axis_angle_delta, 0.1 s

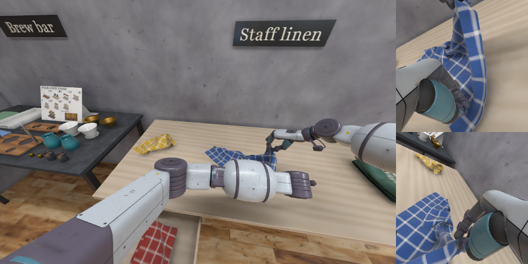R 789 -309 966, 13 17 -98, 58 79 21, 0, tips 17 55 150, 32 66 154, 5 68 154. L 632 -259 822, -1 -1 -100, -90 -43 1, 0, tips 21 -57 152, 31 -65 155, 11 -65 156. Base. Head 9 35. Camera 200 13 1464, 81 12 -58, 15 -99 0

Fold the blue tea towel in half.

right position: -1.9 -0.3 -0.2; rotation: 0.40 0.03 -0.92 0.8; thumb: 0.9 3.0 -1.5; index: -0.3 -2.2 -1.1; middle: 0.2 -1.1 -0.6
left position: -1.9 0.4 -0.3; rotation: -0.02 0.35 -0.94 1.6; gripper: 0.1; thumb: 0.5 -3.4 -1.8; index: -0.2 2.8 -1.3; middle: -0.3 1.5 -0.8
base: 0.0 0.0 0.0
